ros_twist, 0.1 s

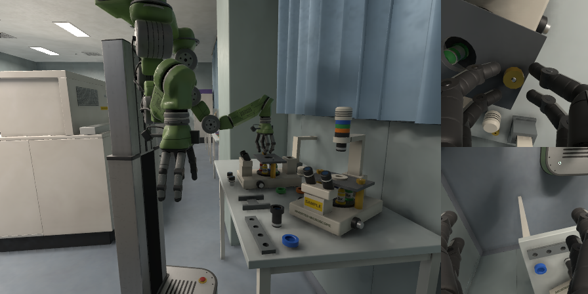R 232 -446 1006, 0 0 -100, 0 100 0, 126, tips 18 -74 147, 18 74 147, -18 74 147, -18 -74 147. L 478 277 957, 0 0 -100, -55 83 0, 31, tips 19 23 146, 18 -24 147, -18 -23 147, -18 23 146. Base. Camera 410 -980 1195, -14 98 -17, 99 14 -2

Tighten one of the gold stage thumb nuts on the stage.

right_twist: {linear: {x: 0.000, y: 0.000, z: 0.000}, angular: {x: 0.00, y: 0.00, z: 0.00}}
right_gripper: {position: 0.126}
right_thumb: {thumb_x: 0.000, thumb_y: 0.000, thumb_z: 0.000}
right_index: {index_x: 0.000, index_y: 0.000, index_z: 0.000}
right_middle: {middle_x: 0.000, middle_y: 0.000, middle_z: 0.000}
right_ring: {ring_x: 0.000, ring_y: 0.000, ring_z: 0.000}
left_twist: {linear: {x: 0.009, y: 0.026, z: -0.002}, angular: {x: -0.04, y: 0.01, z: 1.11}}
left_gripper: {position: 0.031}
left_thumb: {thumb_x: 0.000, thumb_y: 0.000, thumb_z: 0.000}
left_index: {index_x: 0.000, index_y: 0.000, index_z: 0.000}
left_middle: {middle_x: 0.000, middle_y: 0.000, middle_z: 0.000}
left_ring: {ring_x: 0.000, ring_y: 0.000, ring_z: 0.000}
cmd_vel: {linear: {x: 0.000, y: 0.000}, angular: {z: 0.00}}
